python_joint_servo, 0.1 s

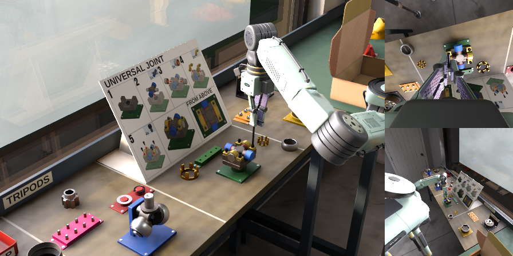R joints -69 105 60 118 -118 -108 161, 585 40 167, 0 0 -100, 62 78 0, 4. Torso joints 619. Base. Camera 497 1368 876, 17 -86 -49, -98 -20 0
arm.servo_j([-1.199, 1.827, 1.046, 2.060, -2.068, -1.885, 2.802])
arm.gripper.move(0.004)
torso.move(0.619)
base.move(0.000, 0.000, 0.000)

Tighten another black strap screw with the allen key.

arm.servo_j([-1.212, 1.858, 1.049, 2.053, -2.085, -1.865, 2.678])
arm.gripper.move(0.000)
